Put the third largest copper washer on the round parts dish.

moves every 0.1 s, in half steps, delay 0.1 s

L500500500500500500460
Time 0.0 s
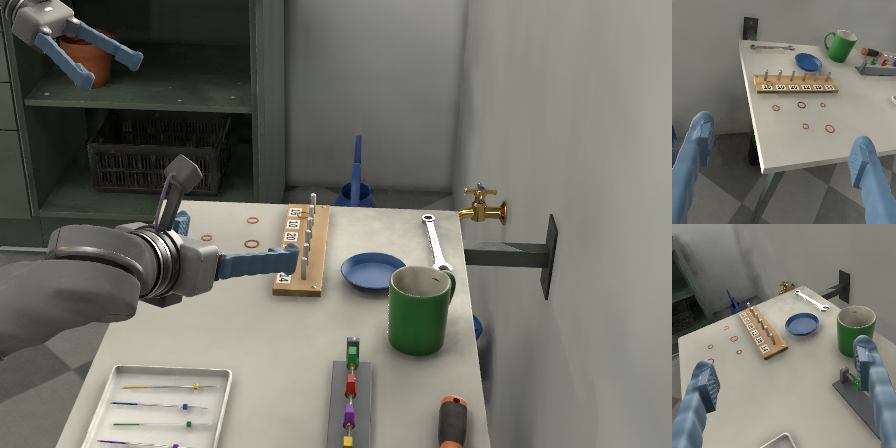C530 R476636478540536584590503456124e371631400 L415639615581545463462492408124e292597682

L517504496502500500460
L540510488504500503460
L572518478505502505500
L596524467507502507500
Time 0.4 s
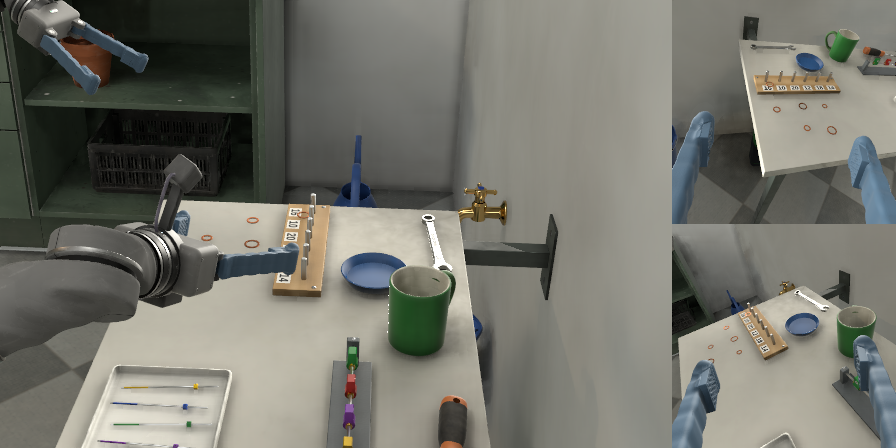C530 R476636478540536584590503456124e371631400 L419640614581546463462493408124e294601682

L611528461507502507500
L615532458509502507500
L615534460509502507500
L617534460511500508460
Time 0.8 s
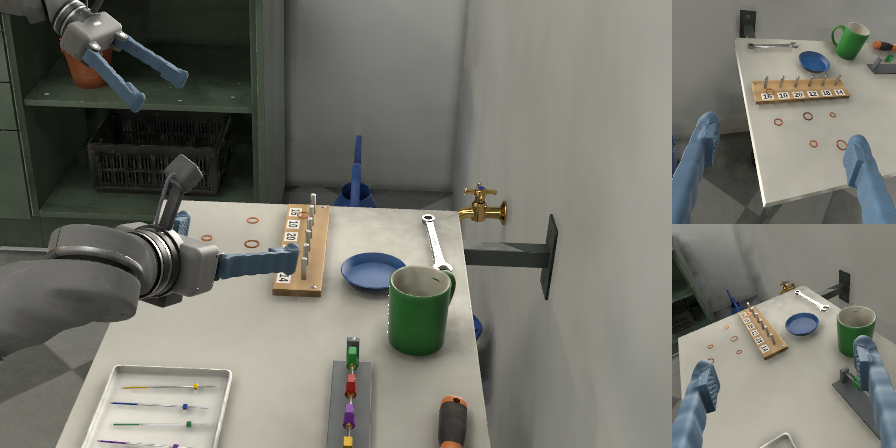C530 R476636479540536584590503456124e371631400 L437645608578551464461495408103e315621679

L616536462509500507460
L616538462509500507460
L614542464509502505460
L612544463509502505482
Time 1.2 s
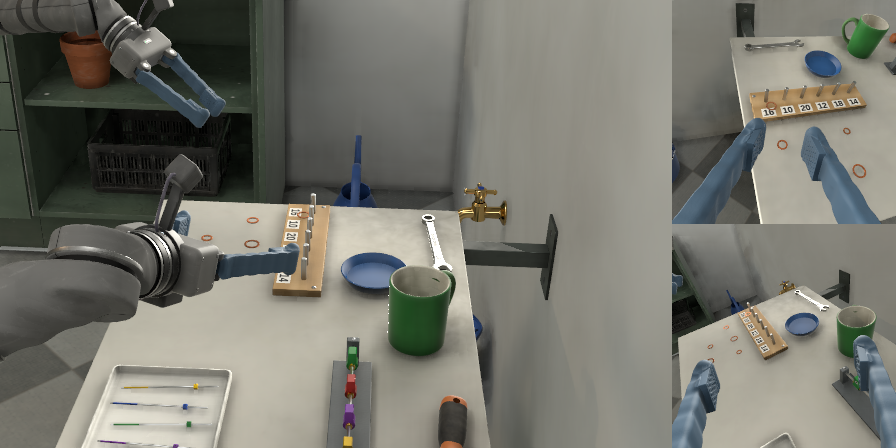C530 R476636479540536584590503456124e371631400 L457651601575556466460498408029e338631671

L610548463511500506500e607524432
L610552465509500507500e603520428
L608558465509500507500
L605562468509500507500
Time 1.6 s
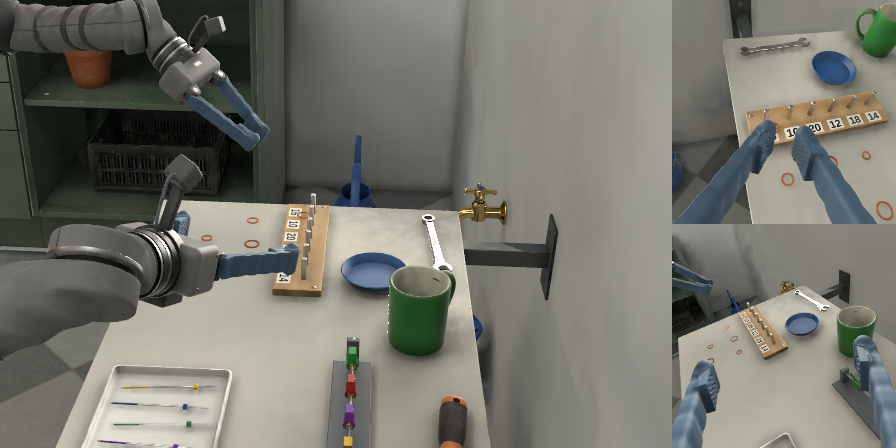C530 R476636478540536584590503456124e371631400 L476659594572561468458502409017e357635660

L593562471509500505500
L576560476507500505500
L552546487506500503500
L527528496
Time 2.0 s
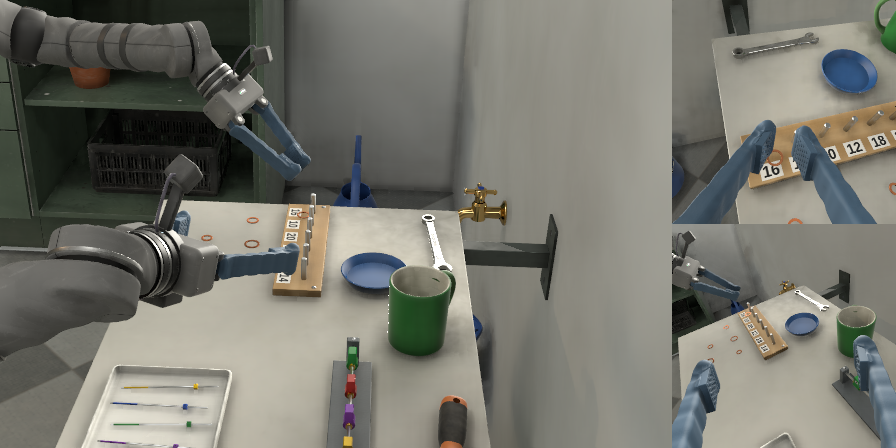C530 R476636478540536584590503456124e371631400 L491670589569565470457504410017e372635648

hold
hold
hold
hold
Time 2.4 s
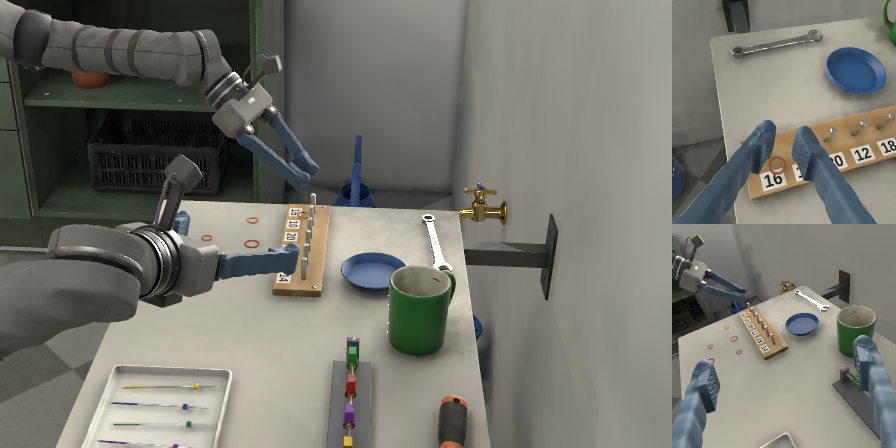C530 R476636478540536584590503456124e371631400 L494672589569566471457505410017e374635645

L507510511
L511520522
L513528524
L510530518
L505538509
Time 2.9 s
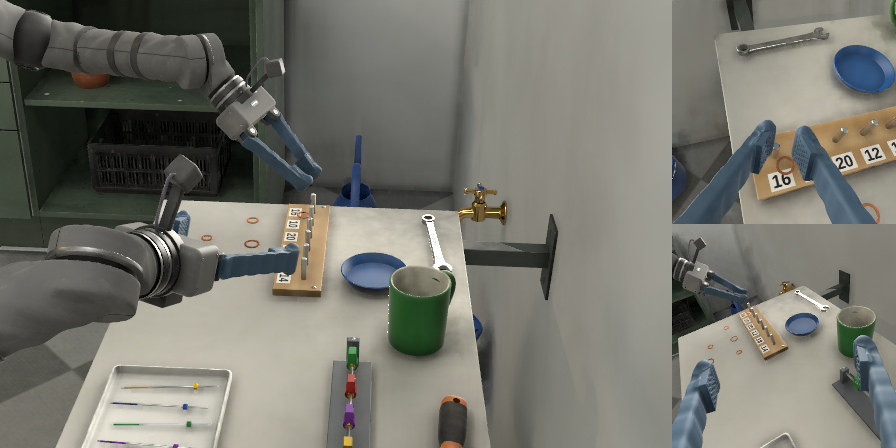C530 R476636478540536584590503456124e371631400 L495674591569566471457505410017e374636645

L501548504
L500550502
L500546502
L500534500
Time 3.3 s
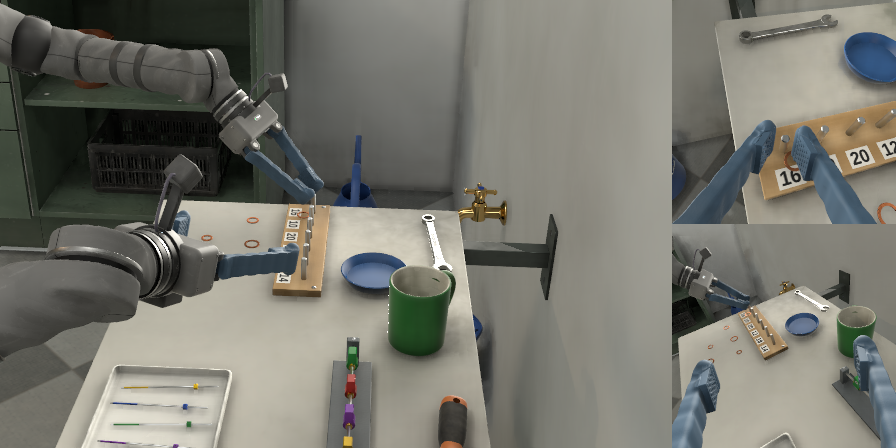C530 R476636478540536584590503456124e371631400 L496682592569566471457505410017e373638644

L498524502
L487514508
L475506517
L471506520
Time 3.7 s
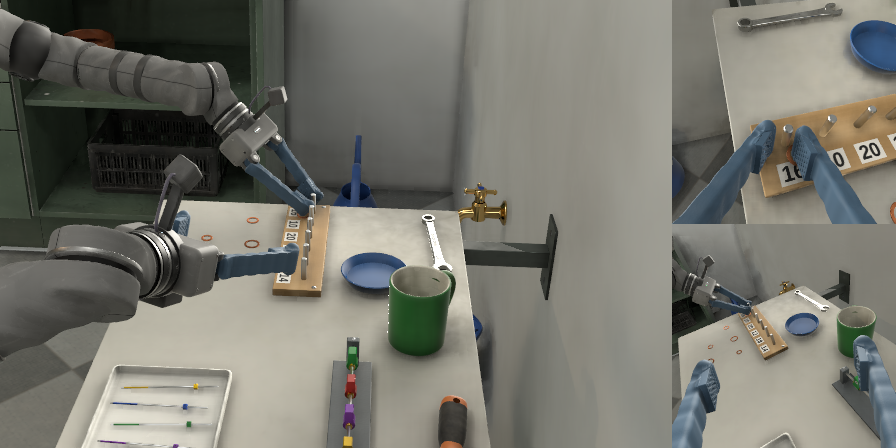C530 R476636478540536584590503456124e371631400 L496686592570566471457505410017e373640643

L471504520
L482498512
L489492505
L495488491
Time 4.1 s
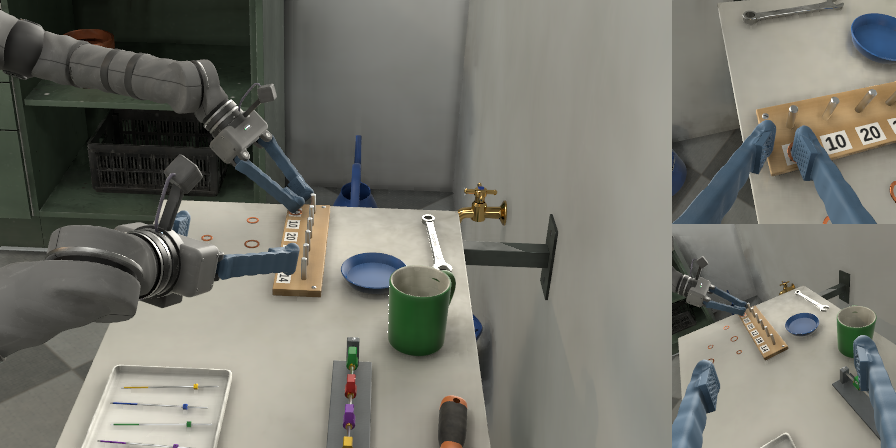C530 R476636478540536584590503456124e371631400 L491686595570566471458505410017e369640647

L499488478e504508488
L499494478e504510486
L500498484e501508490
hold
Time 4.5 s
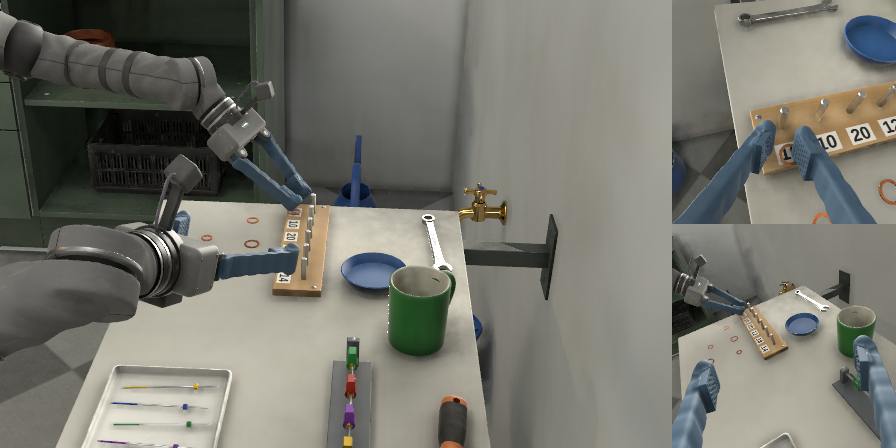C530 R476636478540536584590503456124e371631400 L490684593570566471457505410017e369641646

hold
hold
L500504500
L502508500
L502516500
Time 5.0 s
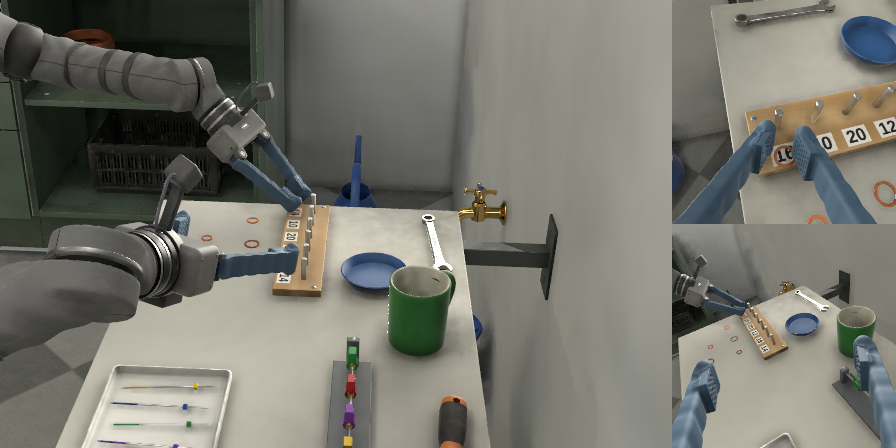C530 R476636478540536584590503456124e371631400 L491684592570566471457505410017e369641645

L500520500
L500516500
hold
hold
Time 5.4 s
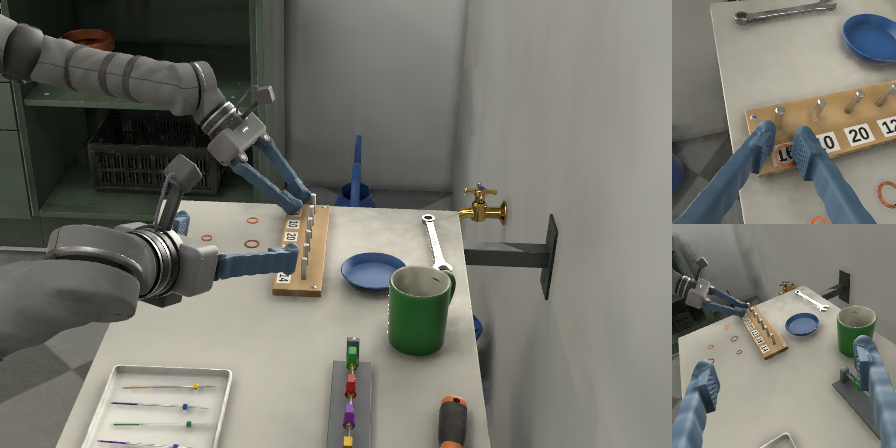C530 R476636478540536584590503456124e371631400 L491686592570565471457505410017e369642645

hold
L497512495
L495512491
hold
hold
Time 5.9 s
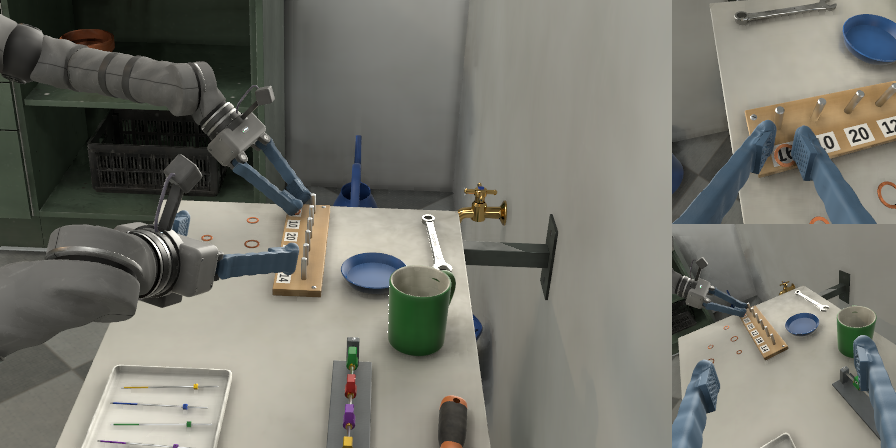C530 R476636478540536584590503456124e371631400 L491686592570565471458505410017e369642645

hold
L498508498
hold
L498508498500500500483
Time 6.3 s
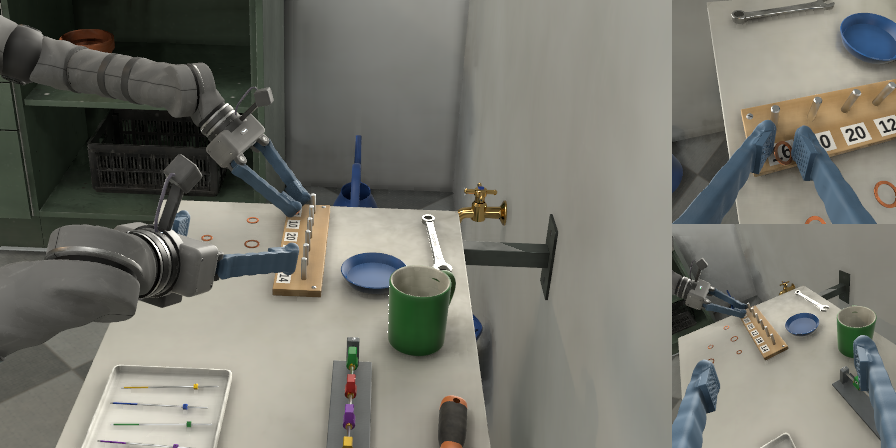C530 R476636478540536584590503456124e371631400 L490686591570565471457505410017e369642645

hold
hold
hold
hold
hold
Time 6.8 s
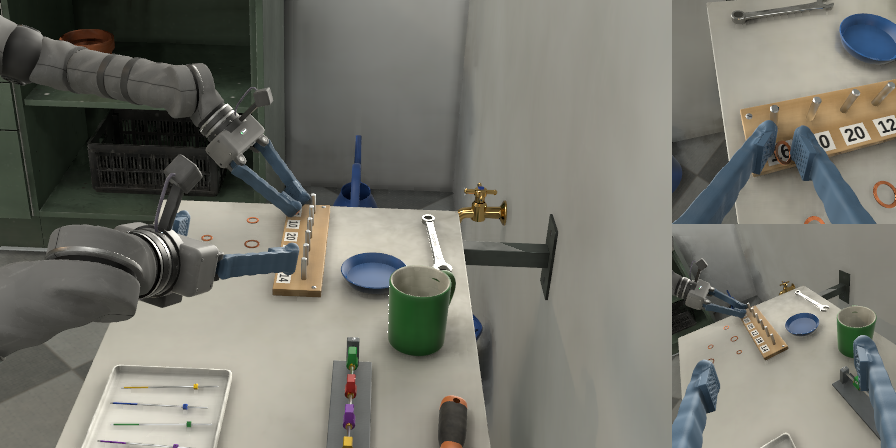C530 R476636478540536584590503456124e371631400 L490686591570565471458505410007e369642645

L500506502
hold
hold
L502478498504500501500
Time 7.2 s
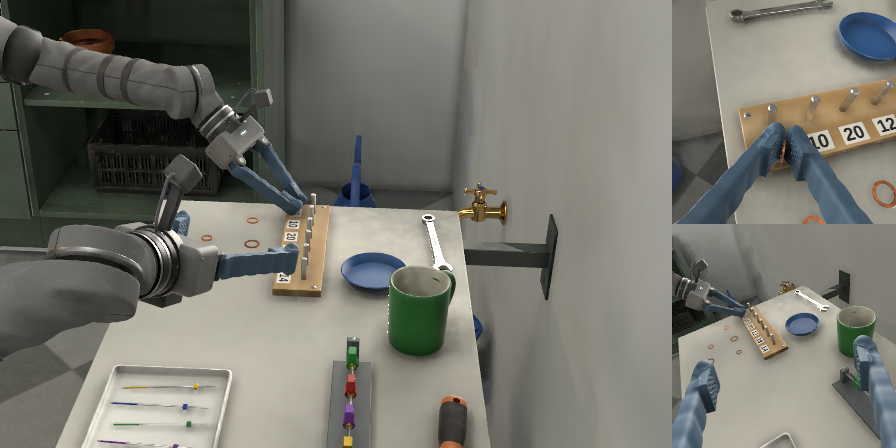C530 R476636478540536584590503456124e371631400 L490686591570565470457505410000e369642645

L507448493
L518420476507500497500
L528412461
L541424441507500497500
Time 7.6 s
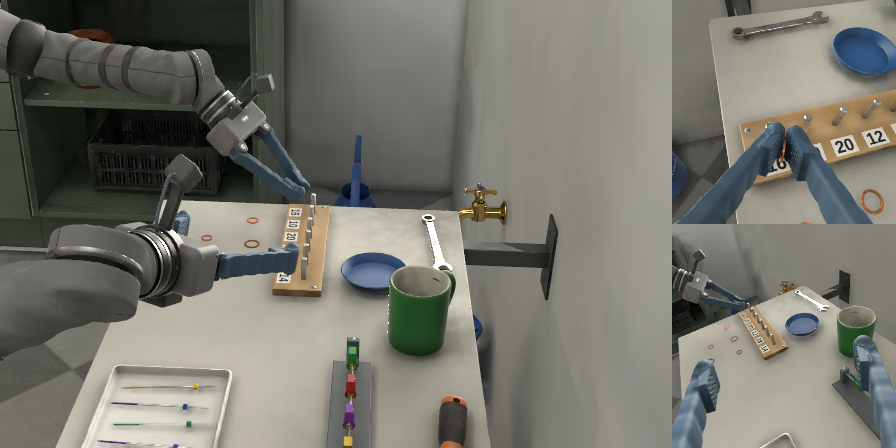C530 R476636479540536584590503456124e371631400 L492678589570565472458507410000e371640645

L553438429507500497500
L560460420507500497500e567480425
L565476414507500497500
L565494412507498497500
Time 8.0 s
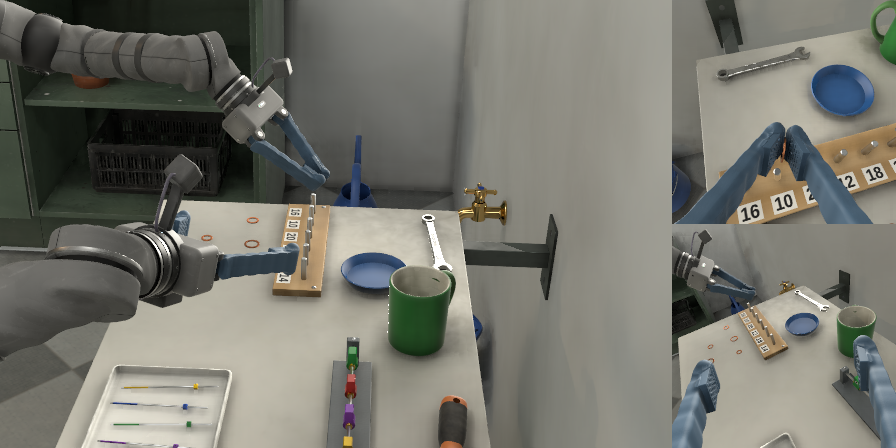C530 R476636478540536584590503456124e371631400 L500668577571565474457511410000e381635637

L565506410509498495500
L563522412
L563532414507500495500
L558546419507500495500
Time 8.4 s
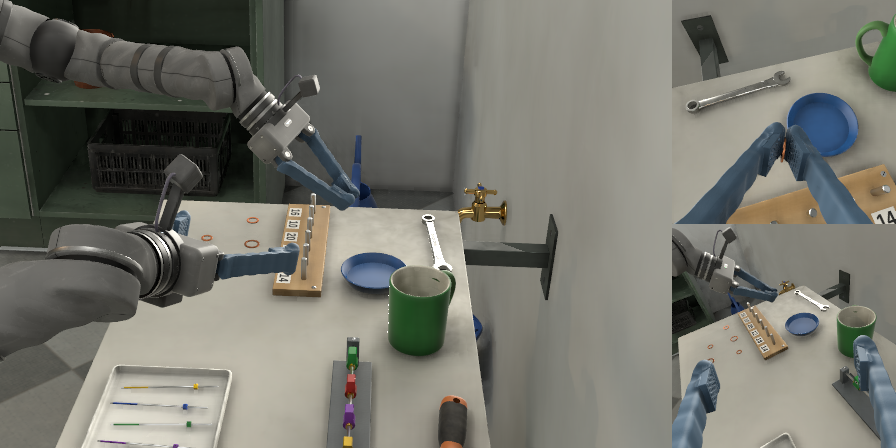C530 R476636479540536584590503456124e371631400 L512670562572565477458515411000e391632621

L555556427507500495500
L543560439507500497500
L533554454505500497500e521474410
L520538475
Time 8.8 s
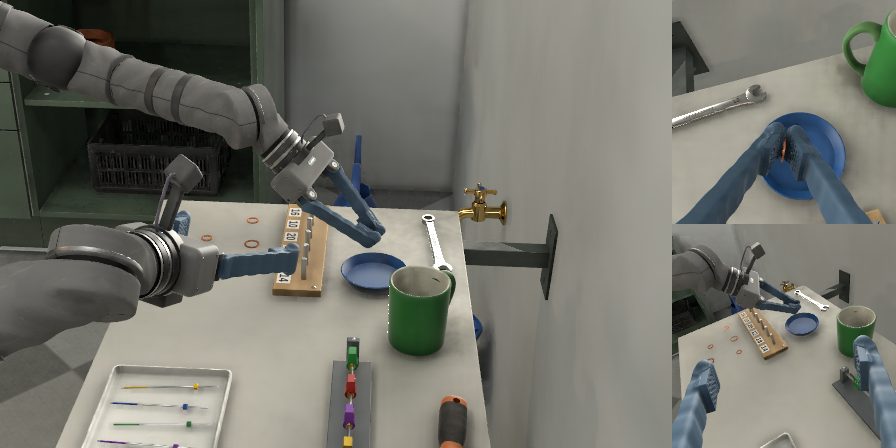C530 R476636478540536584590503456124e371631400 L520679550573565479458519411000e397628601

L509518491502498498500
hold
hold
hold
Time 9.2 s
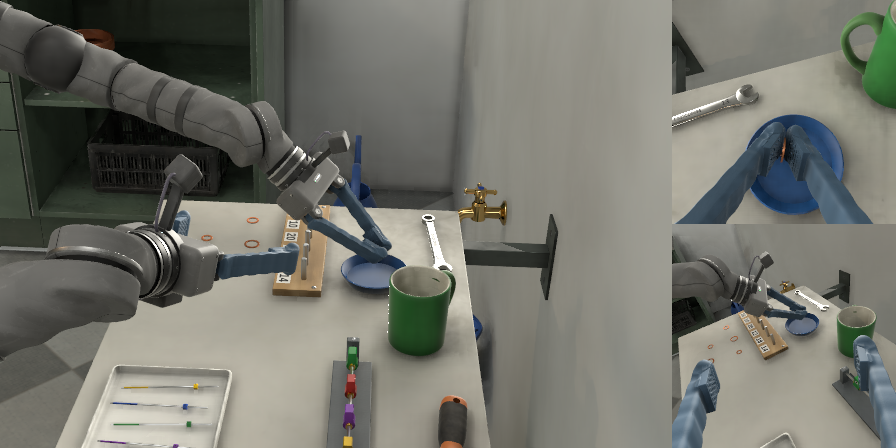C530 R476636478540536584590503456124e371631400 L522682548574564481459521411000e399626594

L500514498
L500526500
L500532500
L500526502500500500510
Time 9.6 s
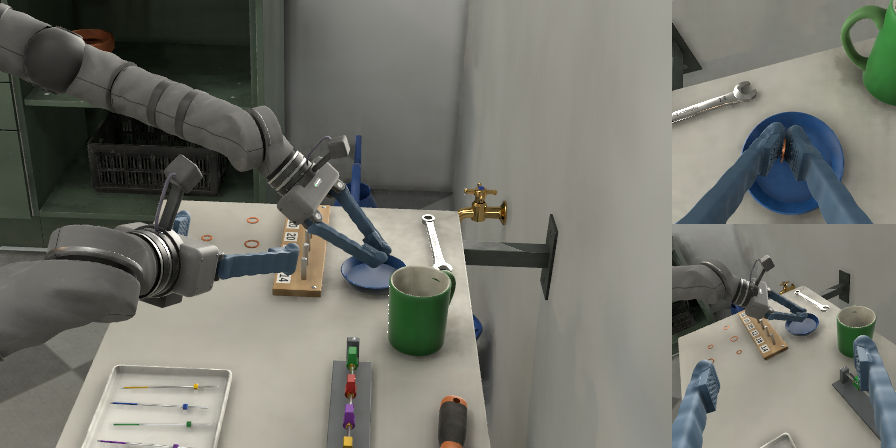C530 R476636478540536584590503456124e371631400 L522685547574565481459521411000e399626593

L500514500500500500507
L500506500
hold
hold
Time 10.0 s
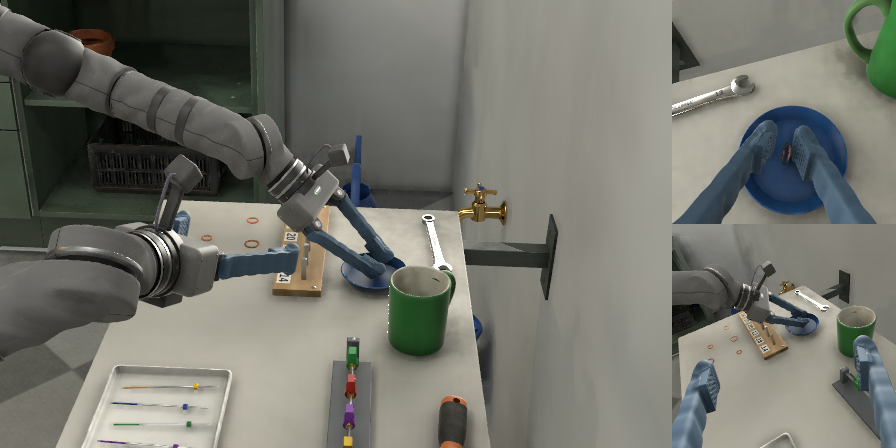C530 R476636478540536584590503456124e371631400 L522687547574564481459521411014e398626591

hold
hold
hold
L498480500
L494456501500500500540
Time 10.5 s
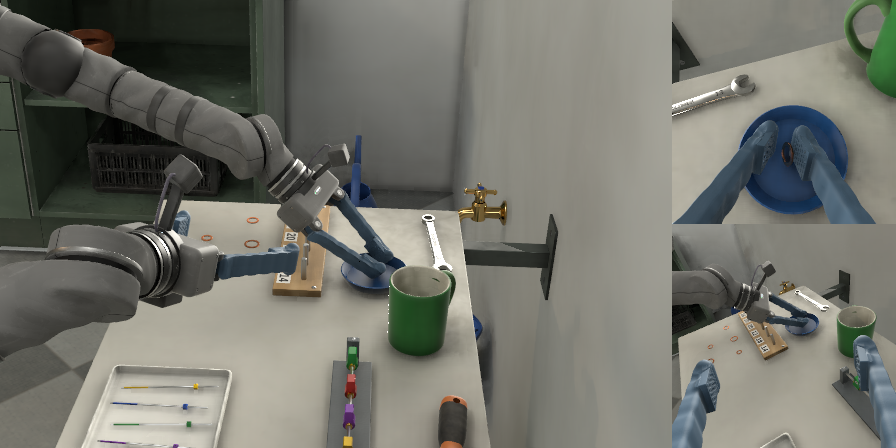C530 R476636478540536584590503456124e371631400 L522687548574564481459521411013e398626591

L483424504500500500540
L468404510500500500540
L449398515500500500540
L439410518500500500540
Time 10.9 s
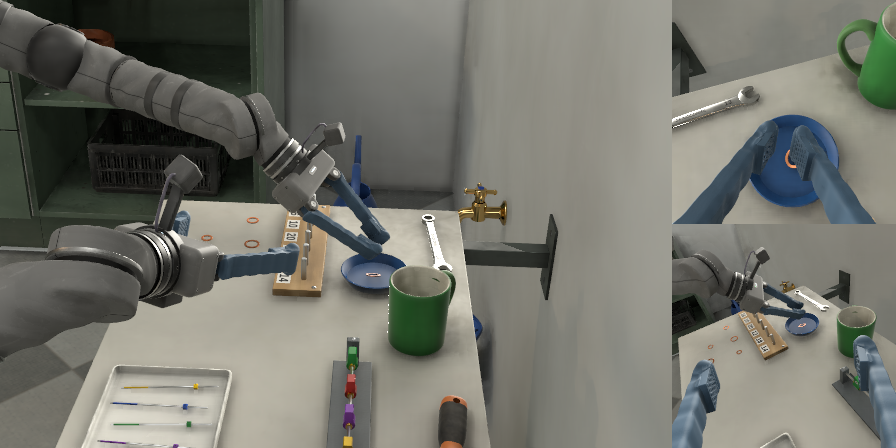C530 R476636478540536584590503456124e371631400 L520677548574564481459521411013e398626600

L450440513500500500536
hold
hold
hold
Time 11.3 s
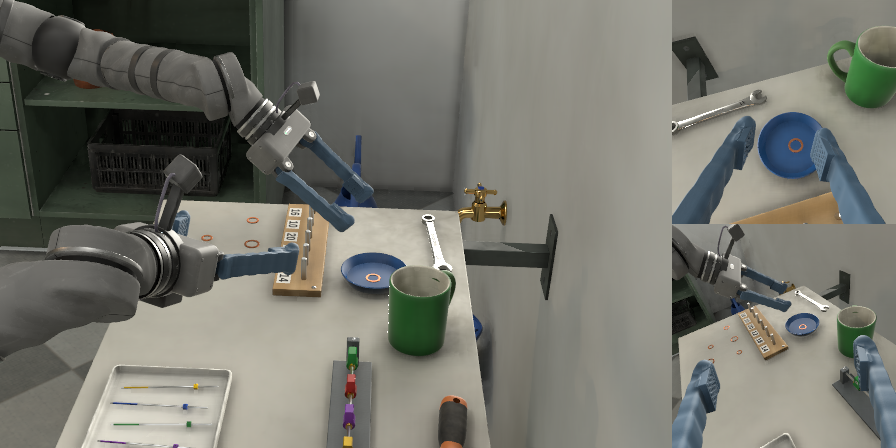C530 R476636478540536584590503456124e371631400 L511665550574564481459521411060e396628612

L500500502
hold
hold
hold
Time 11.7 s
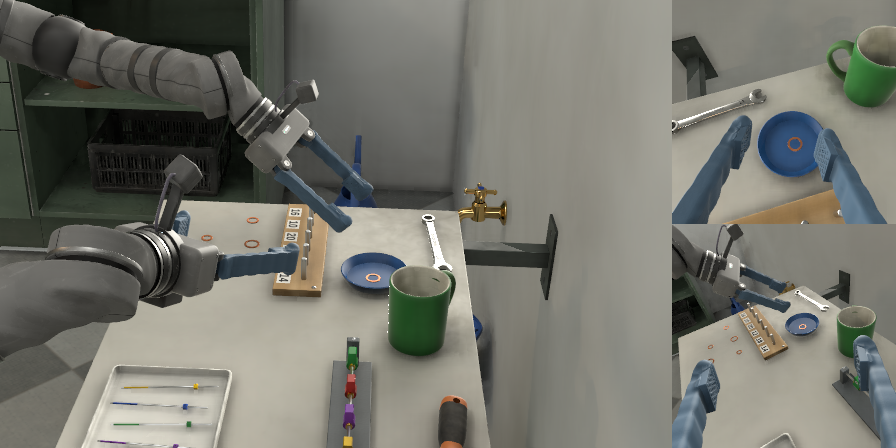C530 R476636478540536584590503456124e371631400 L511665550574564481459521411060e396627613

hold
hold
hold
hold
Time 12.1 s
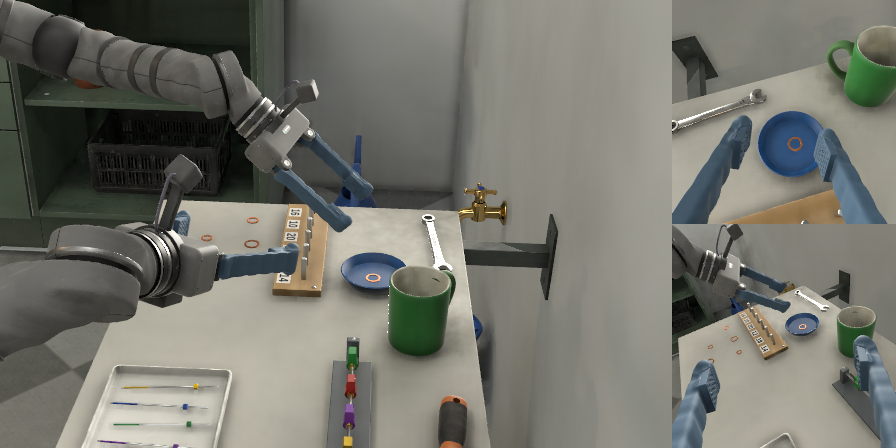C530 R476636478540536584590503456124e371631400 L511665550574564481459521411060e396627613

done
